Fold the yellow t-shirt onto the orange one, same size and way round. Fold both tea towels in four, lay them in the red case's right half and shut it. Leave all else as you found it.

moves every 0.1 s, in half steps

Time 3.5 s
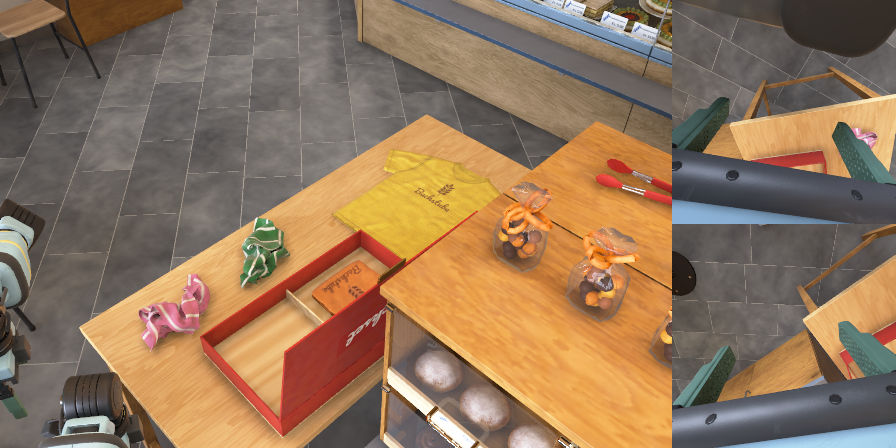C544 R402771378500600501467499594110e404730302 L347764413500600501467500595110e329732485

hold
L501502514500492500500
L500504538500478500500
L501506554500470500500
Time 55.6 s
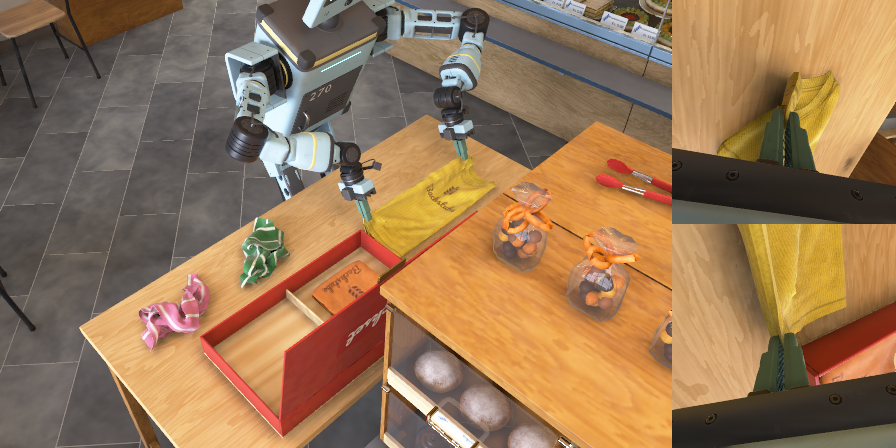C544 R515845607531589467561455434004e433763600 L598845677530589467561455434004e609771764

R485524517492500496500 L485524515492500494500
R487522515492500494500 L487524515494500494500
R487520513494500494500 L489520513494500496500
R489518511496500496500 L489518511496500496500
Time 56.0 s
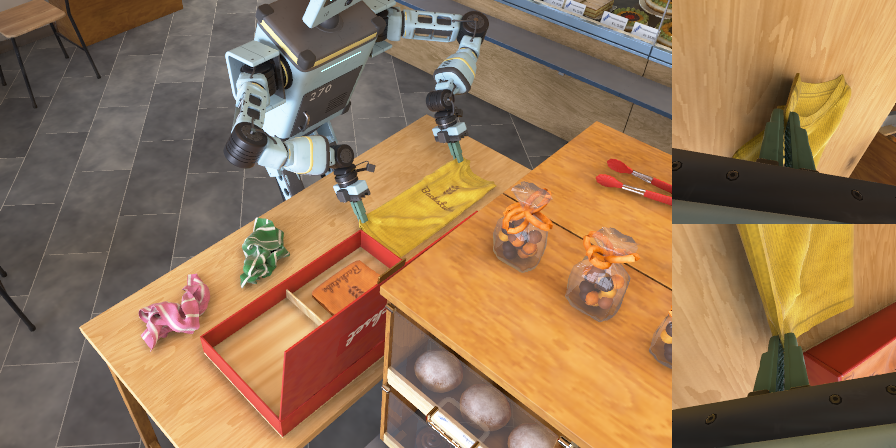C544 R512850611535586463558449437004e431768600 L595850680534586462559449437004e609775766

R489518509496500498500 L491516510496500496500
R491516510496500498500 L491516510
R491516510496500496500 L491514510496500498500
R492514508 L491514510496500496500
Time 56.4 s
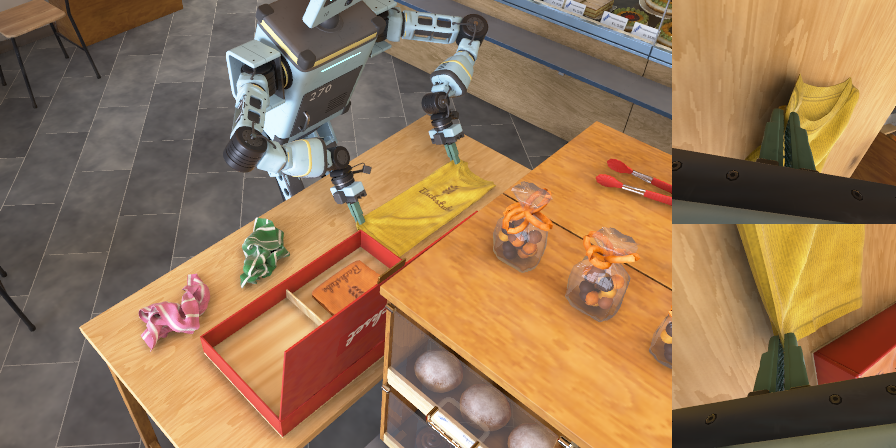C544 R510853613537584461557446438004e431772600 L593853682536585461557447438004e609778767

R492516508496500498500e502510500 L493516510496500496500
R494516508496500496500e504510500 L494516508
R493516510496500496500 L492516508496500498500
R491514510 L492512508496498496500
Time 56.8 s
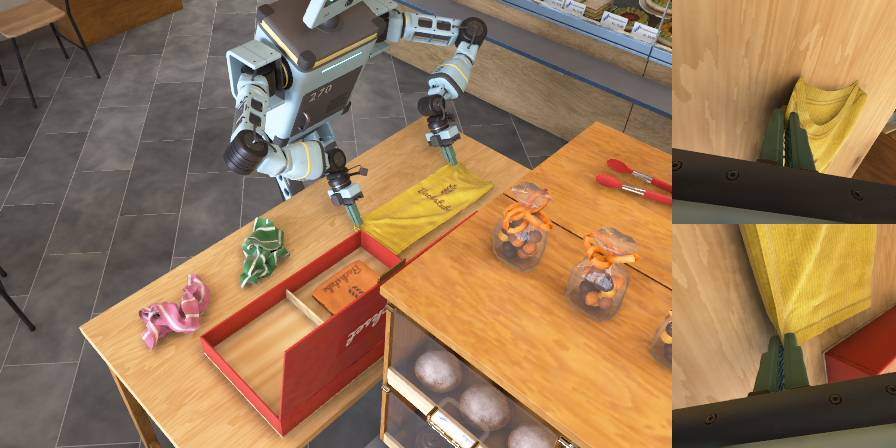C544 R508857615539582459556443439004e431774600 L591857684538583458556444439004e608781768

R496506506498500498500 L496506506
L498504502
hold
hold
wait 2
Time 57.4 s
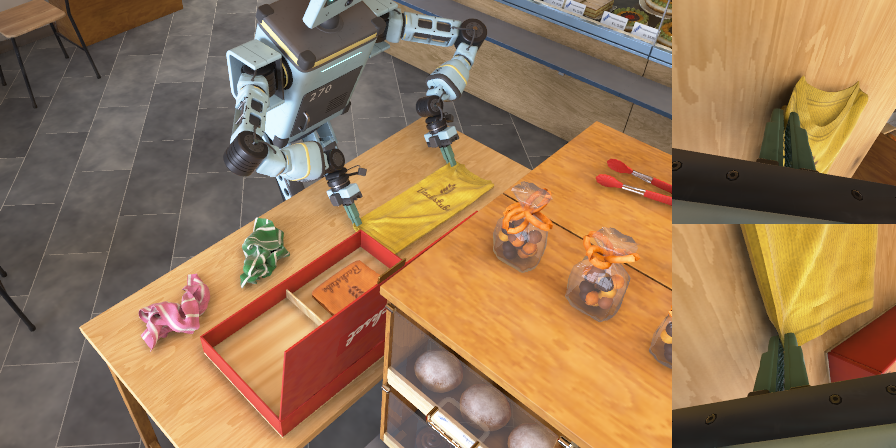C544 R508858615539582458555443440004e431775600 L591858685539582458556443440004e608782768

R500500500500500502510 L500498500500502500510
R500498500500500502513 L502498500500502500513
L502498500e500492498
R500498500 L500498500
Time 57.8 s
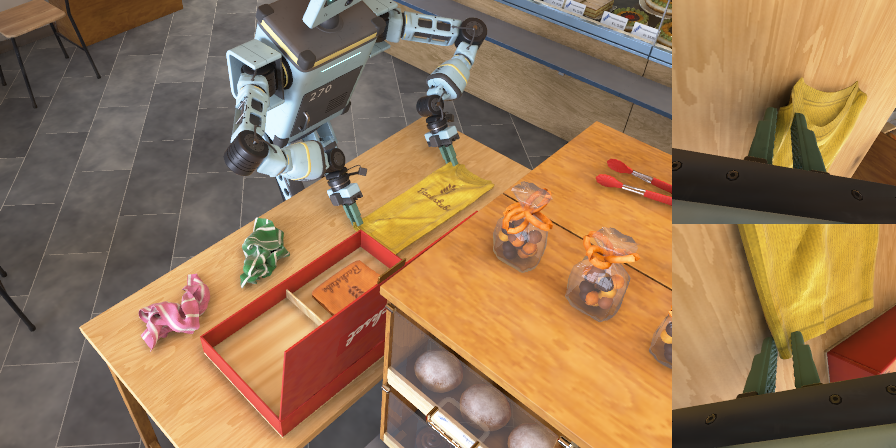C544 R508857615539582458556443440017e431775600 L591857685539582458555443440017e608781768

hold
R498500500 L498500502
R496494506 L496494506
R491490510 L491490510
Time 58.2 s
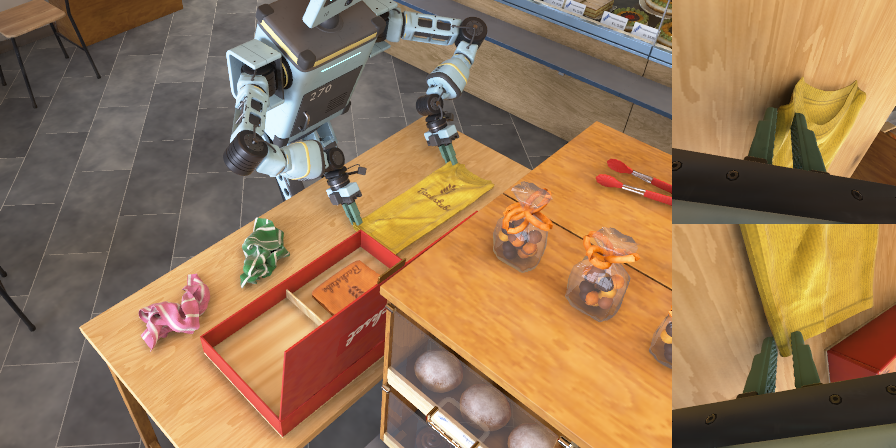C544 R507857616539582458556443440017e431775600 L590856685539582458555443439017e608781768

R489490513 L487490511
R487490513498500500500 L489490513
R487490511 L489490513
R489490511 L489490513
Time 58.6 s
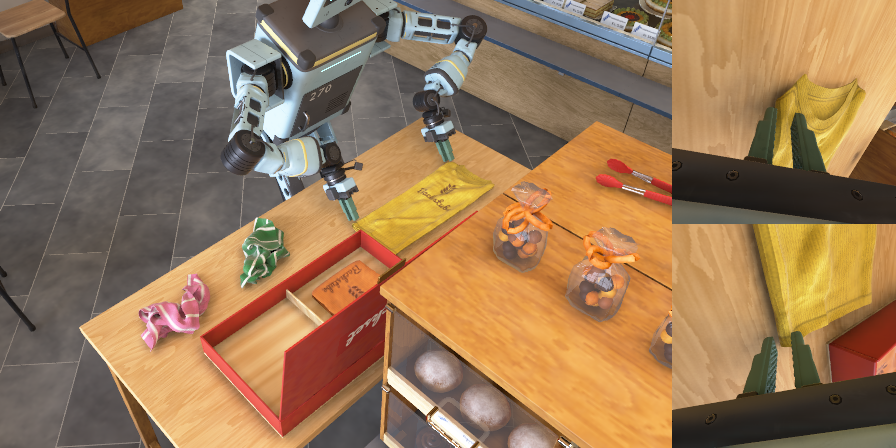C544 R505854619539582457556442440017e429774600 L588854688539582458555443439017e608780770

R489490511 L487490511
R489490513502498500500 L489488511
R491482510504496506500 L492480508504498506500
R496472506507494510504 L496472504507494510503
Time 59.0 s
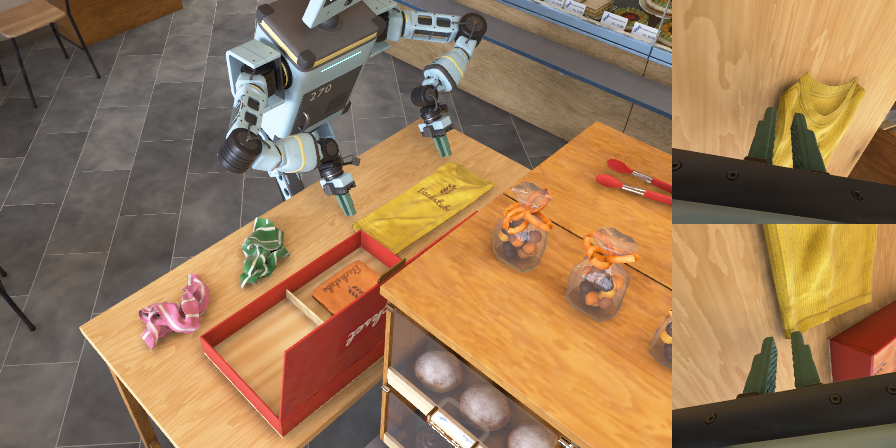C544 R503851621537584460559445440017e427773600 L586850690537584460558445439017e608779772

R498466502509494513500 L498468502509492513500
R498468502509494515505e500460500 L498470504509494513500
R498468504509494515500e502460500 L498468502507494514500
R500468504509492513500e500462502 L498468502507492514505
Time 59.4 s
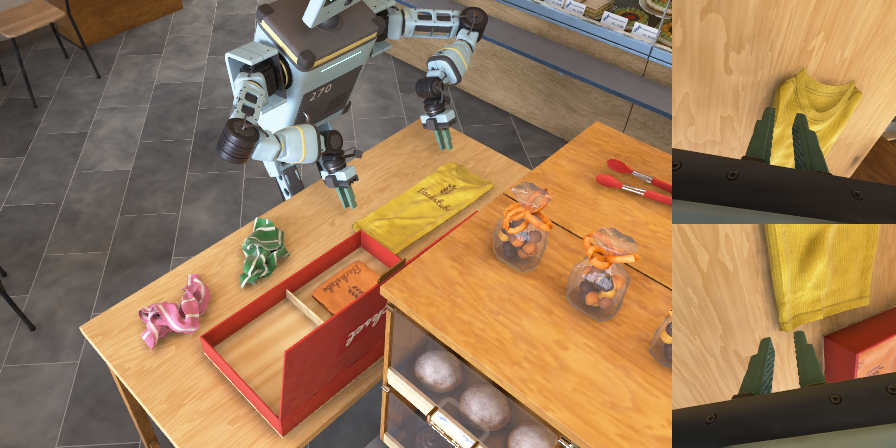C544 R502845621531589466566454440022e427765600 L585844691531589466565454439020e609774772

R510470501507484512500 L494470496507482512500
R522472499503474512505 L491472487505474512503e500480466
R528474500503468512500 L489474481503470512500
R526474499503468512503 L489476483503468512500
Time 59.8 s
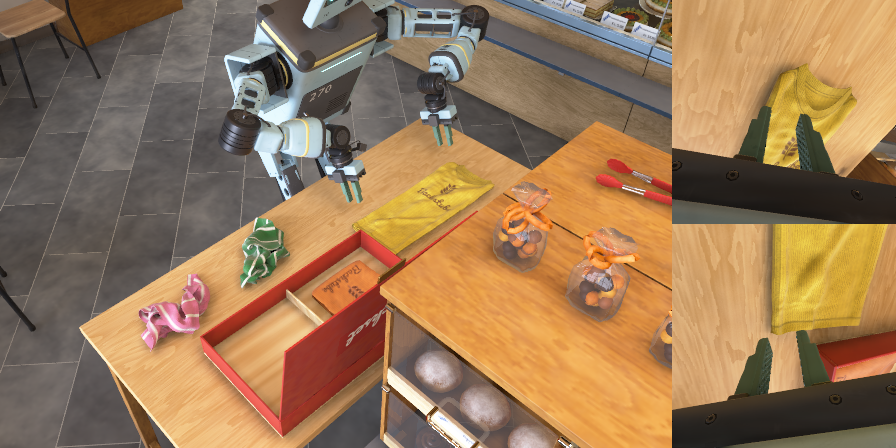C544 R507838622527593476581464453030e428758601 L583837688527593475580464453028e609770767

R526472499503468512500 L487474483503468512500
R526474499503470512503 L487474485503468510505
R526474499503468512500 L487474485503468510500
R526474501503468512503 L487476483503468512503
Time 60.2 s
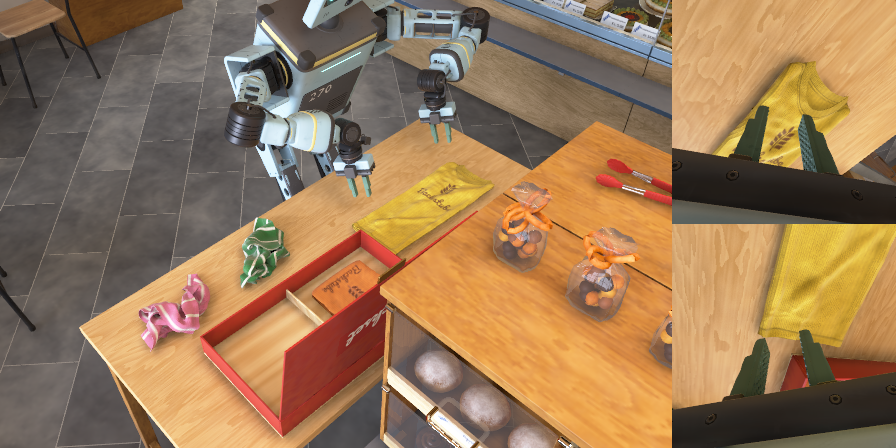C544 R512832622523596484593473474036e433752602 L580832685524596484592472473036e609768760

R526474501501468512500 L489474483503468512500
R524476499501468512503e528476506 L487474483503470512503
R524474499503468512500 L487474483503470512500
R526472499503468512500 L487474483503468512503
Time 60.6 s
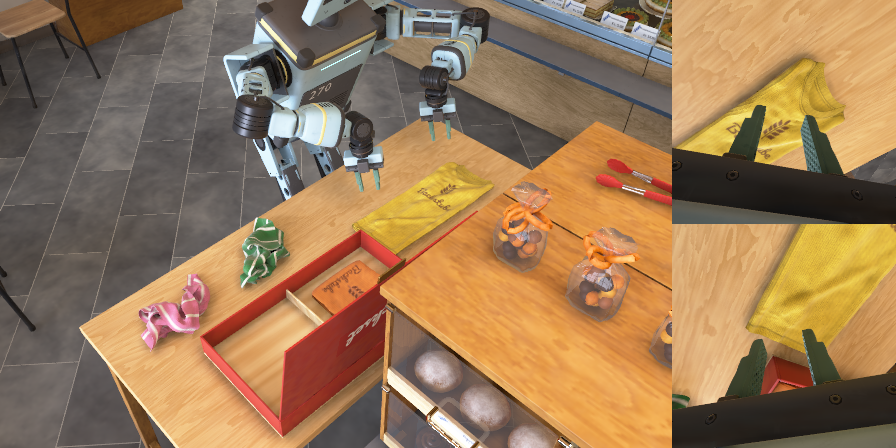C544 R518826622518598490598482496039e438747603 L577826681518598491598482495042e607765754

R524478499503468512500 L487478483503468512500
R526472497503468512505 L487472481501468512500
R524472499503470512500 L485474483503468512500
R524474499503470512503 L487474483503470512505
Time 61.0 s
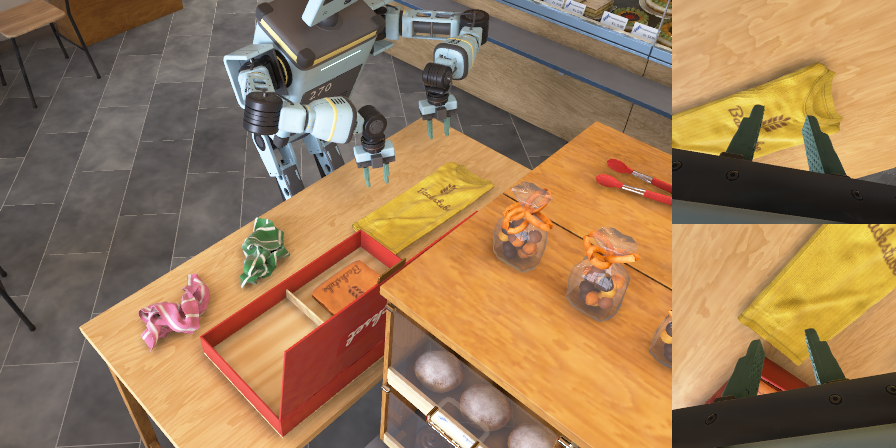C544 R523820622510599496598491519047e445746604 L574820677510599496598491519047e606764749

R524474499503468512500 L487474483503470510500
R524474497503468512503 L487472483503468510503
R524474497501468510500 L485474481501468512500e495486482
R522476499501470510500e535490512 L487476483501470512500
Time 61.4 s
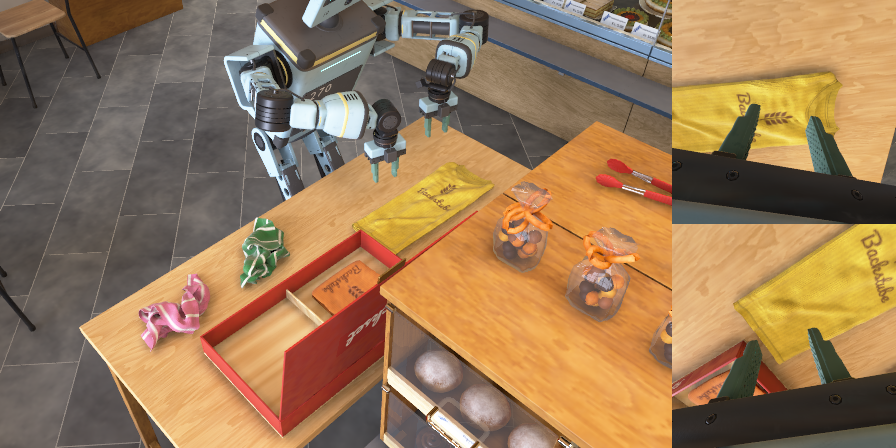C544 R528815621502600499591499542050e452745606 L571815674502600499591498542050e605761744

R512484501502482508500e525486511 L491484489502482508500
L496490496500494502500
R498504500
hold
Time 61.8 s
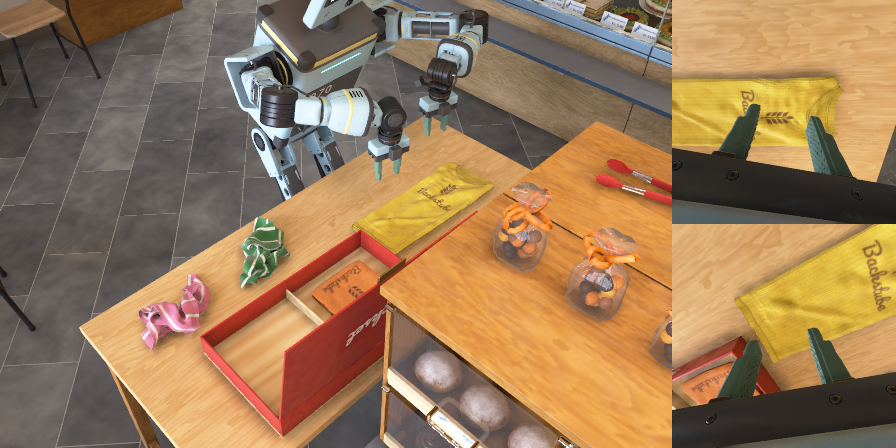C544 R529813621499600500588501547050e455743607 L570813673500600500589500546050e604761743

hold
R500502500
L502502500
R500502498 L502502500
hold
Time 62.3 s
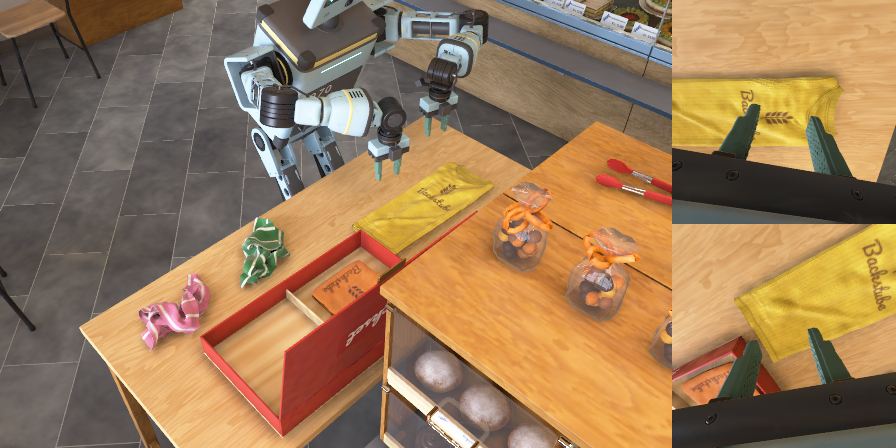C544 R529814621499600500589501546050e455743607 L570813673500600500589500546050e605761743

hold
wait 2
L496500504 B502500500
L494500508 B504500500
L491500510 B507500500
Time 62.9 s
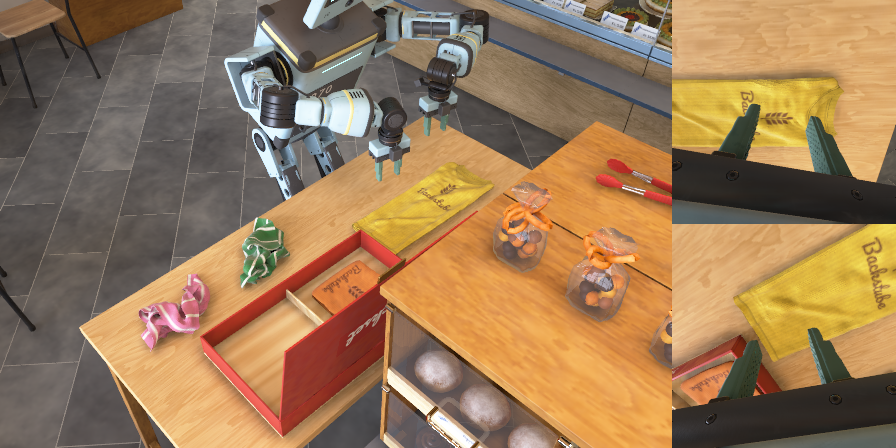C544 R530814620500600500589501546050e456743607 L570813673500600500589500546050e605761743

L489500511 B509500500
L487500513 B510500500
L485500517 B512500500
L481500521 B513500500
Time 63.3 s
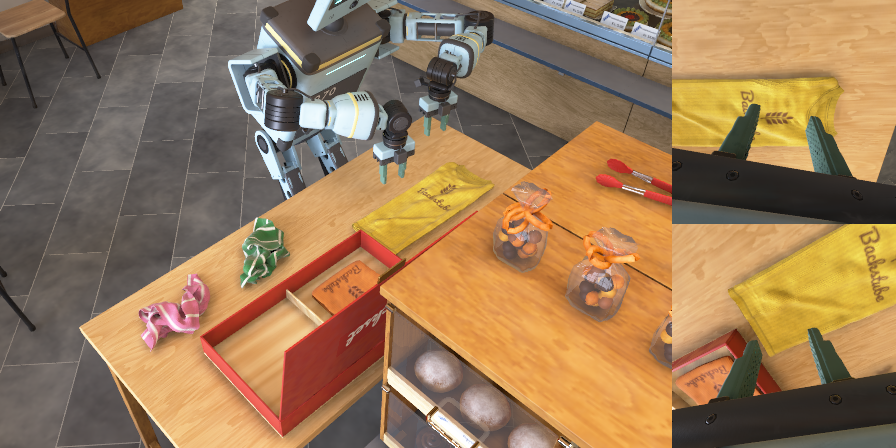C544 R533814617500600500589501546050e459743604 L570813673500600500589500546050e609761741

L481500521 B514501500
L479500521 B515501500
L479500523 B516500500
L479500523 B516500500
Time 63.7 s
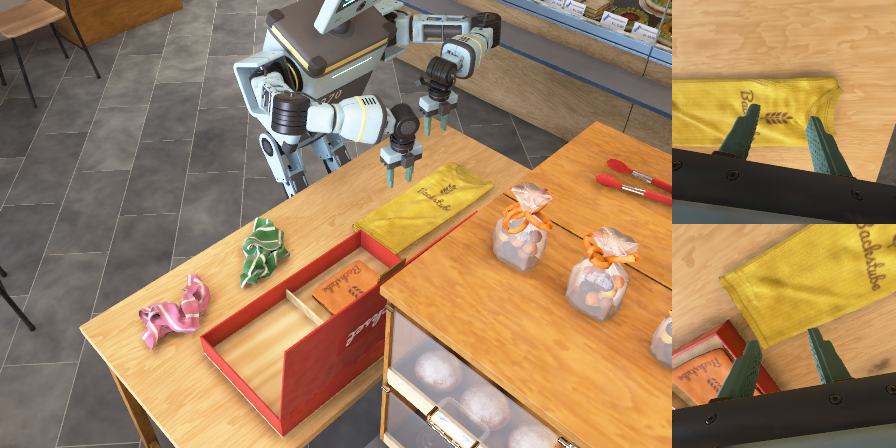C544 R538814612499600500589501546050e463743599 L570813673500600500589500546050e614761738

L479500523 B515500500
L479500523 B515500500
R500500502 L479500523 B515500500
L481500519e500492504 B513500500
